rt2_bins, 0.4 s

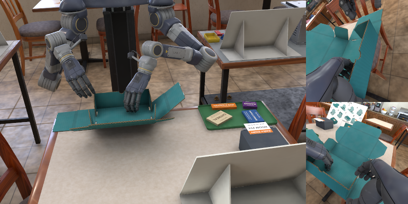R 452 -132 859, 0 40 -92, 97 22 9, 60, tips 15 9 124, 21 83 126, 4 84 125, -13 85 122, -28 87 109. L 459 48 774, -3 4 -100, -70 71 5, 73, tips 15 -3 125, 19 -94 125, 4 -86 125, -12 -83 122, -28 -85 109. Base. Camera 1588 30 1428, -86 7 -50, 10 99 -4

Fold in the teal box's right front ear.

0 152 124 123 136 107 178 97 128 128 128 128 128 128 128 128 128 128 128 128 128 128 128 128 128 128 128 128 128 72 128 128 128 128 128 128 128 128 128 128 128 128 128 128 128 128 128 128
